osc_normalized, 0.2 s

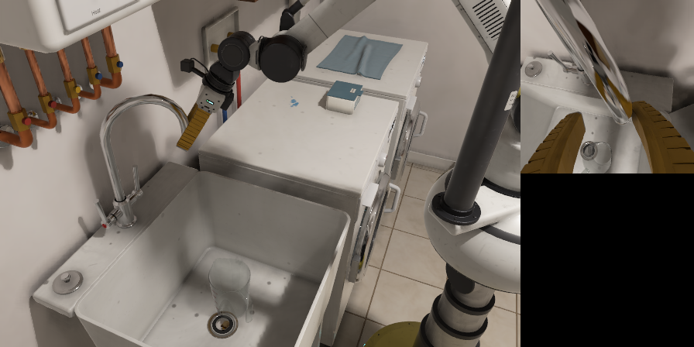R 435 616 545, 20 48 -85, 92 -38 0, 61. Camera -470 759 1142, 73 -27 -62, -35 -94 0

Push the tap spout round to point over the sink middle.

[-0.188, 0.036, -0.001, -0.006, 0.001, -0.111, -0.08]
